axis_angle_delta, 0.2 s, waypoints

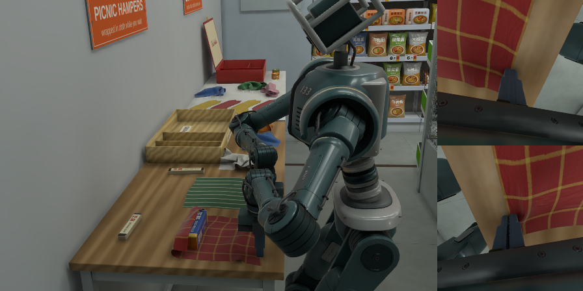R 234 37 15, 0 1 -100, 100 0 0, 2. L 239 202 13, 1 -1 -100, -100 0 -1, 0. Base. Camera 170 1281 706, 15 -93 -34, -99 -14 -4

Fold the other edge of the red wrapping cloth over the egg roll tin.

right position: -0.1 -0.2 -0.3; rotation: 0.30 0.93 0.21 0.2; gripper: 0.0
left position: 0.7 0.1 0.8; rotation: 0.50 0.84 0.20 1.3; gripper: 0.0
base: 0.0 0.0 0.0
